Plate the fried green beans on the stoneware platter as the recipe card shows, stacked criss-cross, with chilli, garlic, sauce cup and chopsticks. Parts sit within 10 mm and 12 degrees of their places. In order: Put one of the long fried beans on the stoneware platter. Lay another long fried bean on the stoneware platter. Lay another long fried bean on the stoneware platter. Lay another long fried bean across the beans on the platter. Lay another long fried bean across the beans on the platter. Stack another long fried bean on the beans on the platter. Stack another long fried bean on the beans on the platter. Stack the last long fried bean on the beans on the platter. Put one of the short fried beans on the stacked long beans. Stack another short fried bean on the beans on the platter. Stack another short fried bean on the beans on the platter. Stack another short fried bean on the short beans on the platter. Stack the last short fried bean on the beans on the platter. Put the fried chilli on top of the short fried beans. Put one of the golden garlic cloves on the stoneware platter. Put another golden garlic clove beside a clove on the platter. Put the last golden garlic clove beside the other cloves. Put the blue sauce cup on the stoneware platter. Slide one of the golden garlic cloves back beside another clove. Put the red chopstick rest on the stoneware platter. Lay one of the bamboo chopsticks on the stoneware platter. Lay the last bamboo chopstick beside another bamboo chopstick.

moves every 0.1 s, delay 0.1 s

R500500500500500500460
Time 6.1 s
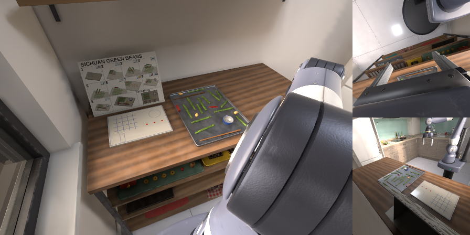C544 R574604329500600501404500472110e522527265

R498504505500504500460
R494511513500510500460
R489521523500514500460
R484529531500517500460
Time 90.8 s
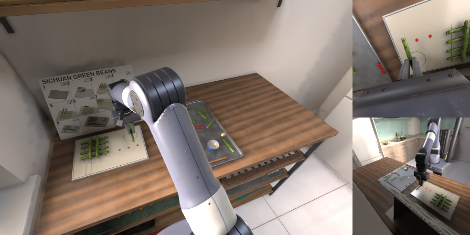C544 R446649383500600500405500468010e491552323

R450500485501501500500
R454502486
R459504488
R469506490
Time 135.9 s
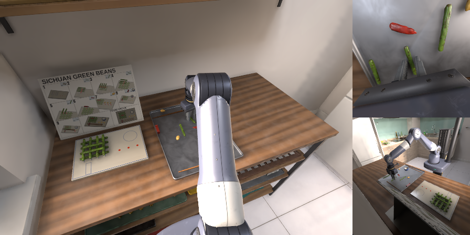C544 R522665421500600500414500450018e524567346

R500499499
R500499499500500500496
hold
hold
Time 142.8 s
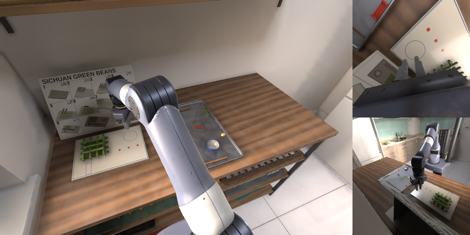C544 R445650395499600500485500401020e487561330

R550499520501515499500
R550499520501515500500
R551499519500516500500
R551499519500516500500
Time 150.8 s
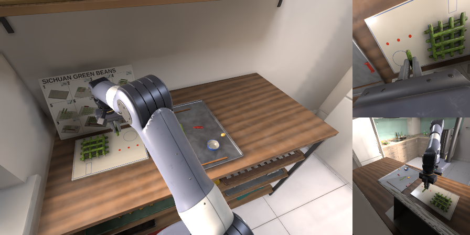C544 R431645381500600501405501470010e482557322

R455501478500499501500
R458503479
R465505481
R475508487
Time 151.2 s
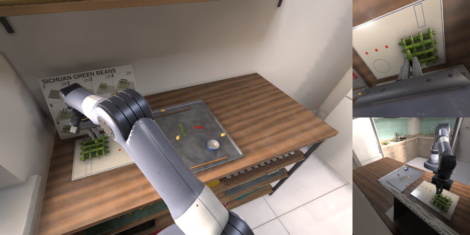C544 R410646372500600500405500469010e471564319

R485507492
hold
R500499499
hold
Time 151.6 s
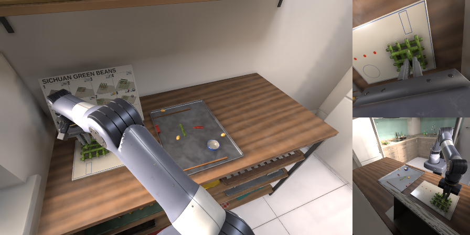C544 R402649369500600500405500469010e467568318

hold
hold
hold
R502499500
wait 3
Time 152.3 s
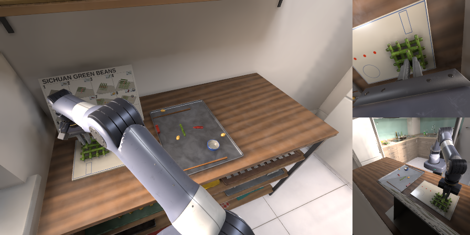C544 R403649369500600500405500469010e467568318

R502506498
R502513497500499499500
R502513497
R501510498500500500500
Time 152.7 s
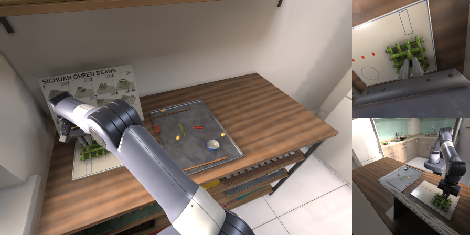C544 R403653368501600500405501468010e466569318

R501506499
R501505499
hold
hold
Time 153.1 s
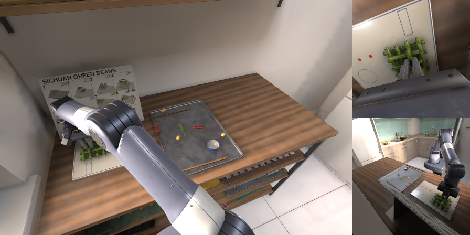C544 R403656368501600500405501469010e466570319

R501499500
hold
R501499500500500500507
hold
hold
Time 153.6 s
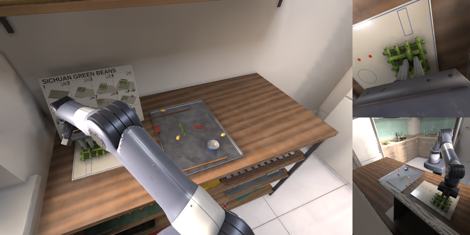C544 R403656368501600500405501469017e466571319

hold
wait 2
R502487499
R504477500500500500506
R517479504
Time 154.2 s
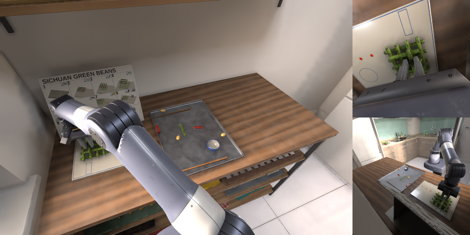C544 R403653368501600500405501469017e466570319

R533489510
R544494514500501501500
R548496514
R550497514500501500500
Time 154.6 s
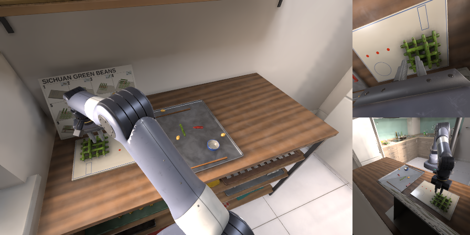C544 R418648372500600500405500469023e474561319

R549499514
R551499515
R551499516500501500500
R551499516
